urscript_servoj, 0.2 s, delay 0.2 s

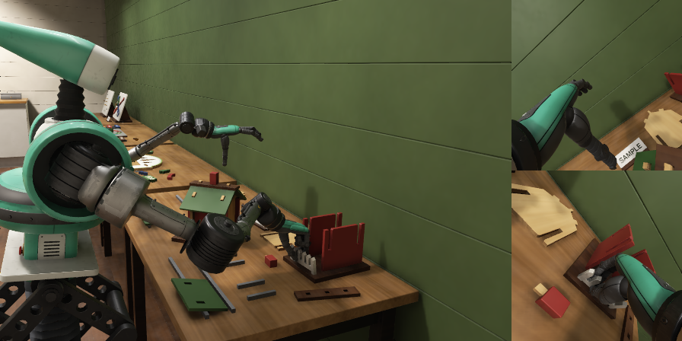R joints 63 22 -71 80 17 -64 51, 634 -50 36, 19 -15 -97, 97 17 17, 5, tips 15 39 124, 23 60 124, 6 58 125, -10 43 55, -22 42 51. L joints 36 53 -12 116 40 -57 25, 600 276 292, 54 -8 -84, -83 13 -55, 96, tips 15 29 113, 21 -122 113, 4 -123 114, -13 -123 110, -29 -120 90. Torso joints 259. Base. Camera -6 -1086 576, 42 88 -23, 90 -43 2
servoj([1.0988, 0.3757, -1.2476, 1.3956, 0.2940, -1.1192, 0.8940]) # right
rq_move(242) # right
set_thumb([0.015, 0.039, 0.124]) # right
set_index([0.023, 0.060, 0.124]) # right
set_middle([0.006, 0.058, 0.125]) # right
set_ring([-0.010, 0.043, 0.055]) # right
set_little([-0.022, 0.042, 0.051]) # right
servoj([0.6296, 0.9251, -0.2176, 2.0164, 0.6904, -0.9928, 0.4298]) # left
rq_move(0) # left
set_thumb([0.015, 0.029, 0.113]) # left
set_index([0.021, -0.122, 0.113]) # left
set_middle([0.004, -0.123, 0.114]) # left
set_ring([-0.013, -0.123, 0.110]) # left
set_little([-0.029, -0.120, 0.090]) # left
set_torso([0.259])
set_base([0.000, 0.000, 0.0000])

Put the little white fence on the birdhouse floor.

servoj([1.1196, 0.3533, -1.2184, 1.3336, 0.4225, -1.1240, 0.8085]) # right
rq_move(255) # right
set_thumb([0.014, 0.055, 0.118]) # right
set_index([0.022, 0.052, 0.122]) # right
set_middle([0.006, 0.051, 0.122]) # right
set_ring([-0.011, 0.042, 0.056]) # right
servoj([0.6285, 0.9258, -0.2166, 2.0171, 0.6910, -0.9925, 0.4299]) # left
set_thumb([0.016, 0.030, 0.113]) # left
set_middle([0.004, -0.124, 0.113]) # left
